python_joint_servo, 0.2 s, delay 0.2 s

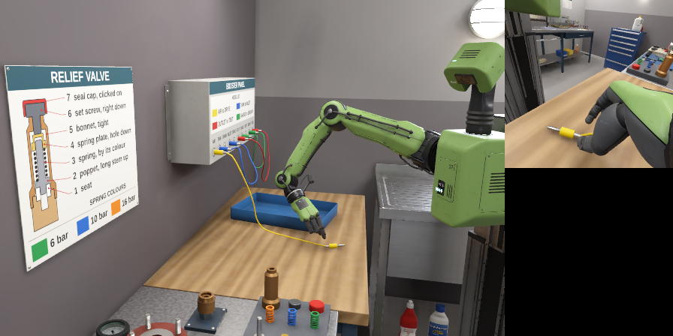R joints -61 131 88 67 66, 348 -332 53, -45 11 -89, 7 99 8, 13, tips 15 27 124, 16 67 126, 6 43 74, -10 40 66. Torso joints 668. Base. Camera 856 1025 599, -19 -96 -22, -98 19 1
arm.servo_j([-1.061, 2.288, 1.531, 1.176, 1.152])
arm.gripper.move(0.013)
arm.move_thumb(0.015, 0.027, 0.124)
arm.move_index(0.016, 0.067, 0.126)
arm.move_middle(0.006, 0.043, 0.074)
arm.move_ring(-0.010, 0.040, 0.066)
torso.move(0.668)
base.move(0.000, 0.000, 0.000)

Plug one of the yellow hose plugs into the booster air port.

arm.servo_j([-1.072, 2.308, 1.564, 1.145, 1.155])
arm.move_middle(0.006, 0.044, 0.074)
